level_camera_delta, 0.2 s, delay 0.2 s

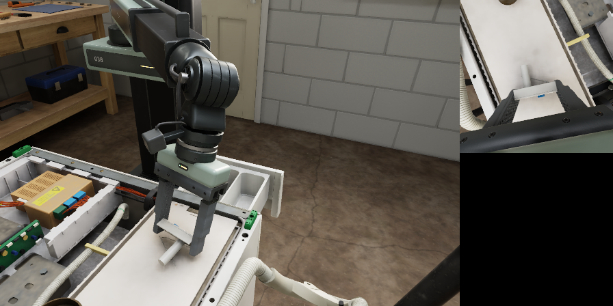R -78 403 396, -21 95 -23, -83 -5 56, 69. Camera 426, 1 52 85, 100 -2 0

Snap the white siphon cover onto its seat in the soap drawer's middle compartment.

R501505501506498496490
